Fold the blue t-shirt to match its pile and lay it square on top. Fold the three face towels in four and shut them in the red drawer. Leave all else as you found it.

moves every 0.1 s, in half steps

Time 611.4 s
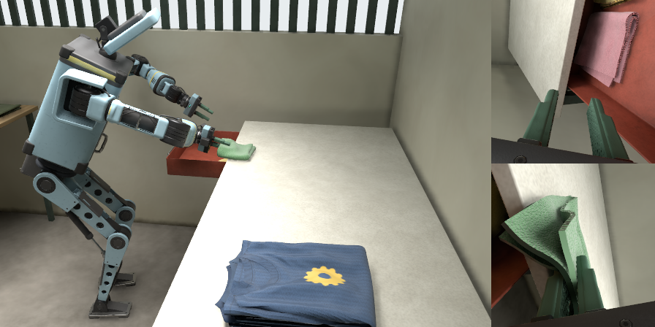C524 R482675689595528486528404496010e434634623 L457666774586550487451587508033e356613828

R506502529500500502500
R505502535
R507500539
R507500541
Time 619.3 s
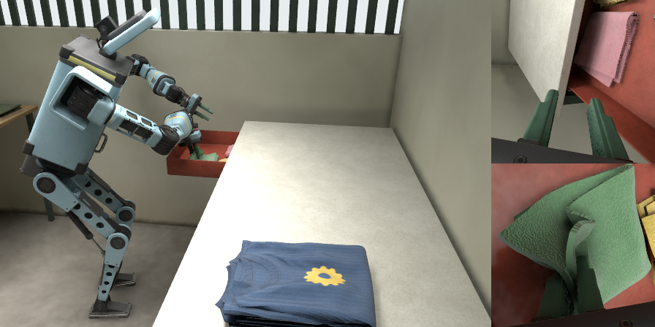C524 R441706726529596496594471486012e418652651 L457666774586550487451587508033e356613828

R498498500500500500540
R498498500
R498498500
hold
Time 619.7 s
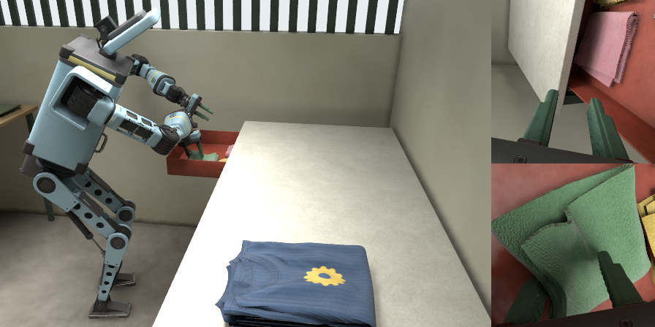C524 R440706726529596496594470486052e418652651 L457666774586550487451587508033e356613828

R500498500
hold
hold
hold
R496494501
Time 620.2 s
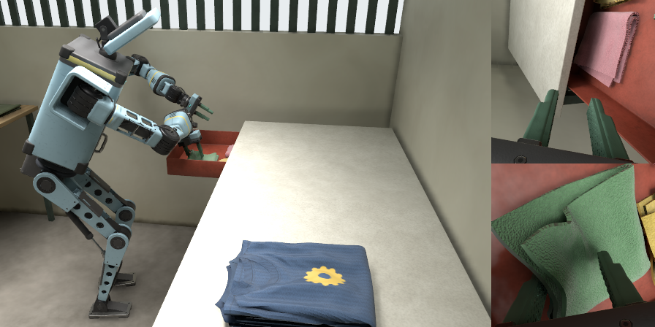C524 R440705726529596496594471486052e418652651 L457666774586550487451587508033e356613828

R490488501
R486482502
R486480502
R481478504500500502500e506492503
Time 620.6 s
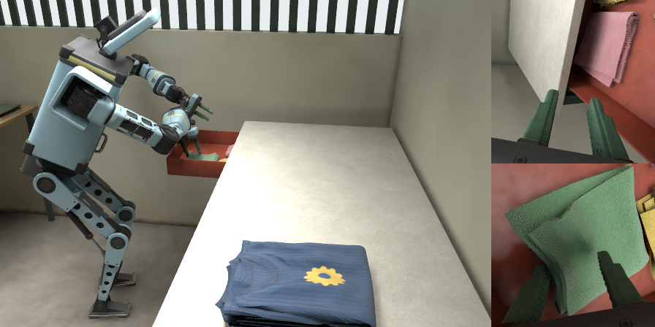C524 R437702726529596496594470486052e418651651 L457666774586550487451587508033e356613828

R477474503
R477468503500500502500
R482464502
R488462498
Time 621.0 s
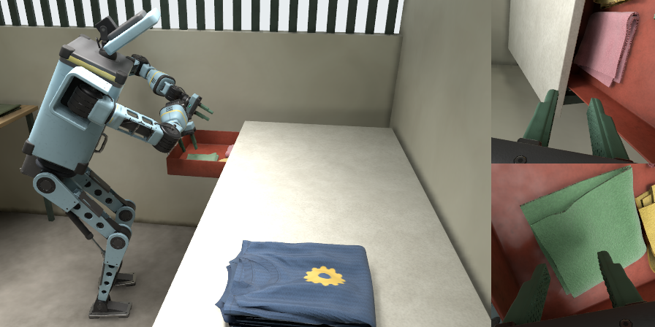C524 R433694726528596496595472486052e419650652 L457666774586550487451587508033e356613828

R492462497
R495464495500500498500e516476498
R497466494e523466497
R497468492498500498500e521468497
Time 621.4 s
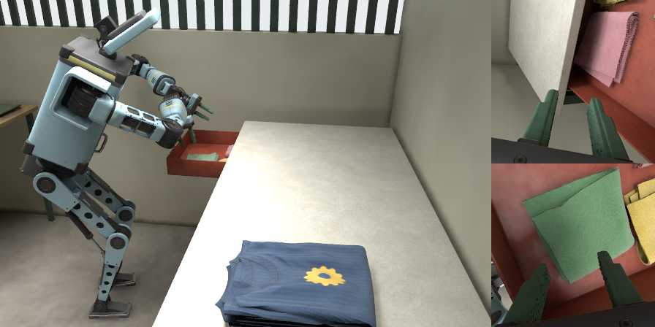C524 R432686725529596496594471486052e422645651 L457666774586550487451587508033e356612828

R497472492498500498500e516474498
R499476494e514478498
R501482496e512480498
R500490498
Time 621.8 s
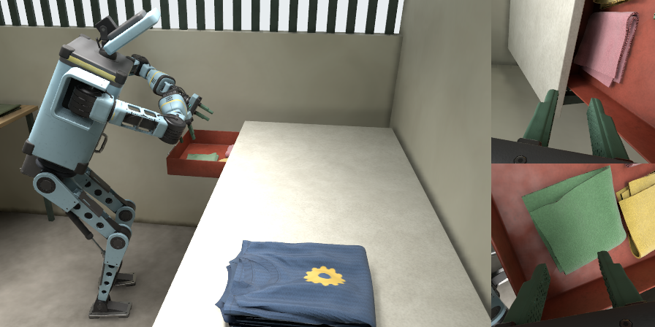C524 R431682724530595496594470486052e425640651 L457667774586550487451587508033e356613828

hold
hold
R502492488501498496500e511484489 L486508498499500496468
R503486478499496494500e523470479 L474516497497500492500
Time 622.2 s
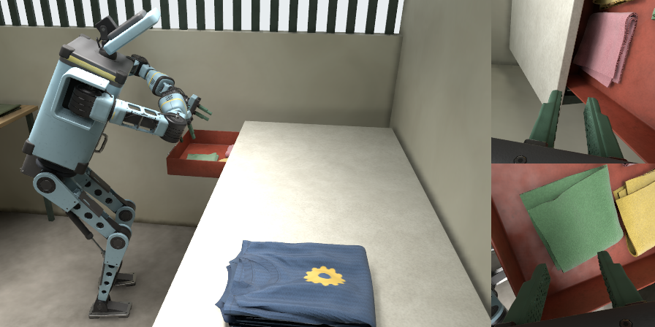C524 R432680722532595496594468487052e427638650 L455668774587548487452588507019e355613829

R504482472499496494500e528462473 L466518496497500490500
R504482470499496494500e526460471 L464520495498500488500
R507478465499494494500e525456467 L463520493498500486500
R507478461499492494500e525454463 L459522491498500486500
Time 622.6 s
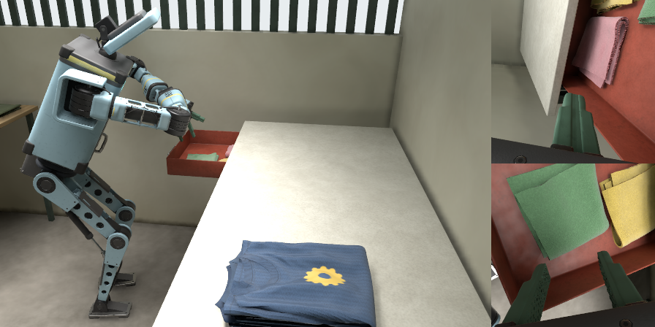C524 R433677716536593496593464490052e432630643 L448672773590541487460591506000e350616829

R508480457499492492500e526450459 L455524488496500485500
R508480451499492490500e522452456 L451524486496502483500
R511480445499492490500e517464448 L448522483496502481500
R514484439500490488500e512478441 L442522478496500481500
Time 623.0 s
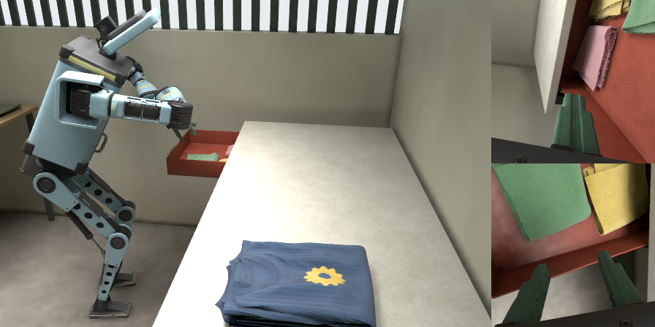C524 R435672706543590499590457496052e437620633 L437677770594529486471596504000e346619829

R517488432500486486500e509482429 L437522472498500486500
R520492426500484486500e507480416 L434520465497500490500
R525492421500484484500 L433518461497500492500
R525492419500482484500 L435518457499500494500
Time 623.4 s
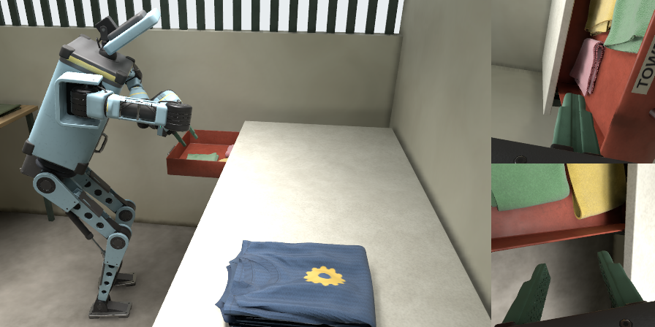C524 R439670690553585505584447506052e438616616 L423681763597521485479598503000e345625828

R527492417500480484500 L445520458499500494500
R527494417502480482500 L461522463
R527494419504480482500 L476524469
R526492425506478483500 L486524472500500502500e520530486
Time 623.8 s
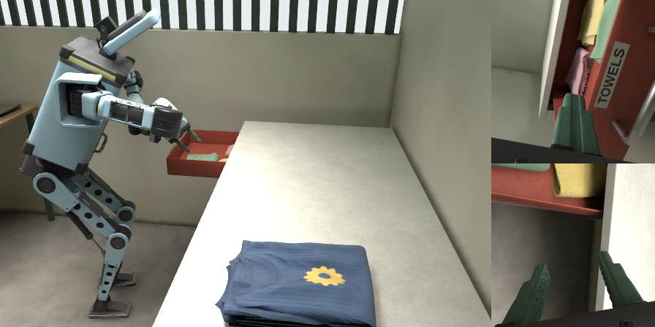C524 R446668670563576517574435518052e433613591 L414687754597518485482598503000e347633825

R523492430506478483500 L489524476501500504500
R521492434506478485500 L493522479
R520494438504480486500 L492522483501500504500
R519494444504482486500 L494518485
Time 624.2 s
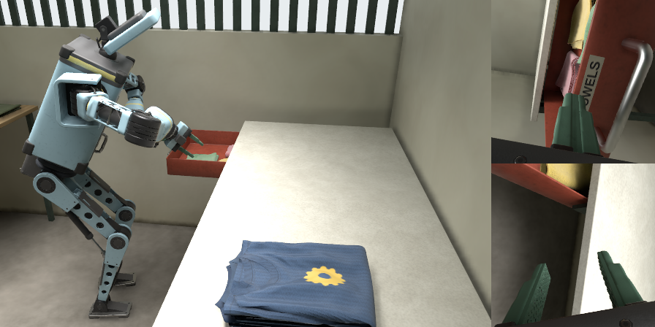C524 R450667656567567530562426526052e418611567 L412692750597521485479598504000e350639822

R519494450506484489500 L496516487500500502500
R516496454505486491500 L497516490500500502500
R515496460503488490500 L497516494499500504500
R513496463503488490500 L499514496
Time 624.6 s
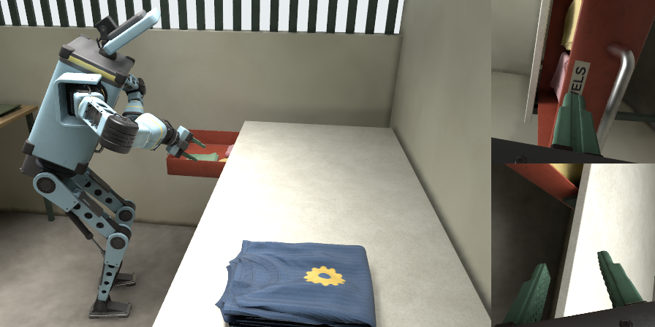C524 R453666647569562538554421529052e403610553 L411695748596523486477597503000e351642820

R511496465503490492500 L499512496500500502500
R510496469503492494500 L499510496
R506498483503494496500
L500502500
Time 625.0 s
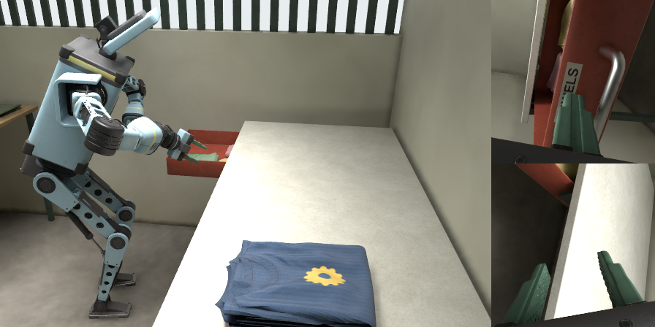C524 R455665641569558544549418531052e394609548 L411697747596524485477597503000e352643820

hold
hold
L510500499
L519500496
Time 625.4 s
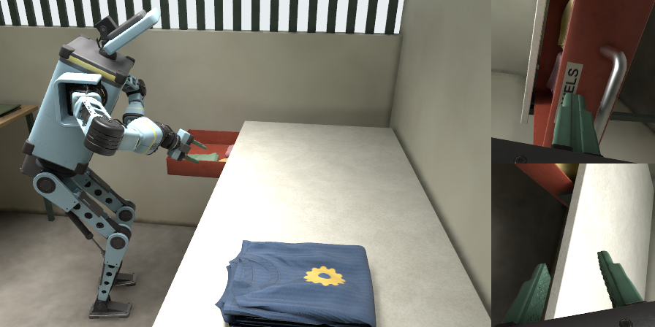C524 R455665641569558544549418531052e393609548 L412697747596524486477597503000e352643820

L523500497
L523500497
L525500495502500502500
L525500495e521500497
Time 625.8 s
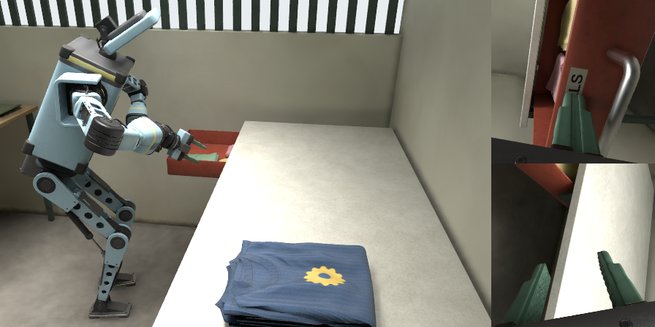C524 R455665642569558544549418531052e394609548 L417697747596525486476597504000e354644819

L529500496
L533500494
L537500495
L537500493
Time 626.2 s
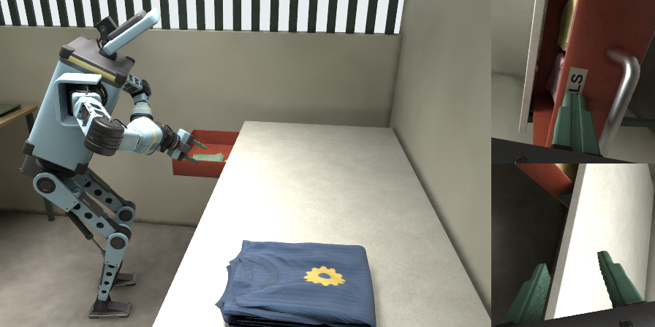C524 R455665641569558544549418531052e393609548 L424697745596525486476597504000e358644818

L541500493
L543500494
L545500492
L547500492e530500488
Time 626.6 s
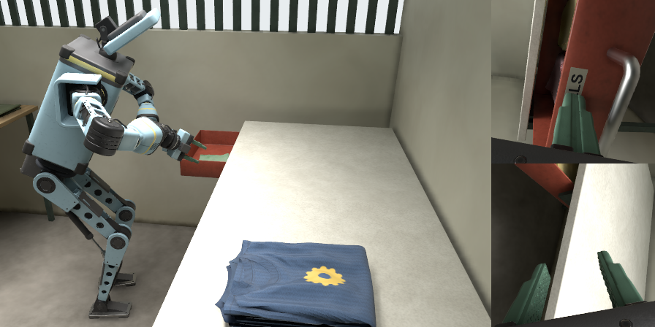C524 R455665641569558544549418531052e393609548 L432697744596525486476597503000e362645816

L550500490
L554500491
L554500491
L554500491
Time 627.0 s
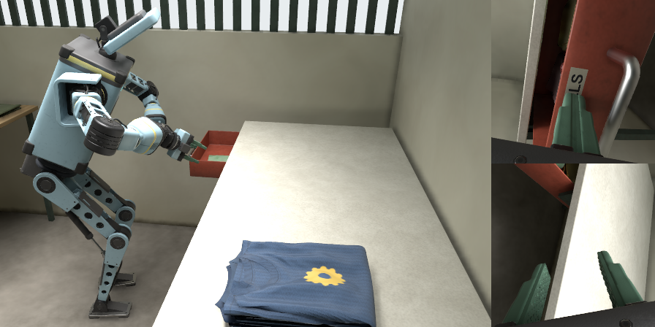C524 R455665642569558544549418531052e394609548 L443697743596525486476597503000e369646813

L554500491
L556502489e535500482
L556502489502502498500e537498483
L556502489
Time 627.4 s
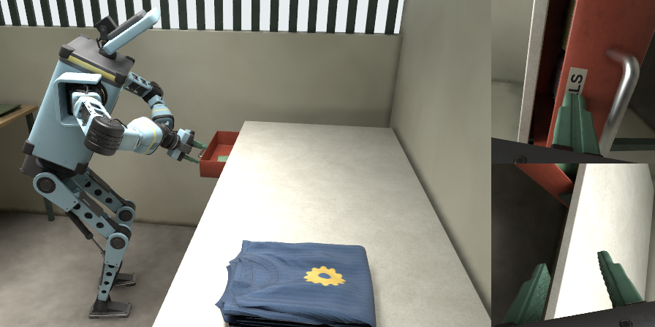C524 R455665642569558544549418531052e394609548 L457697741596524486476597504000e375646809

L554502491
L552500491
L550500490
L547500492
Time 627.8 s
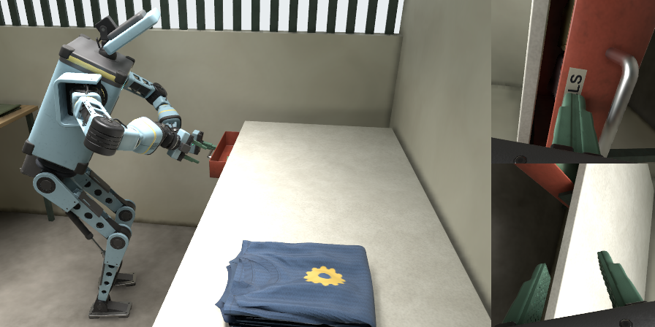C524 R455665642569558544549418531052e394609548 L466697739596524486476597504000e381647805

L545500492e529496482
L543502492
L541502493
L537502493
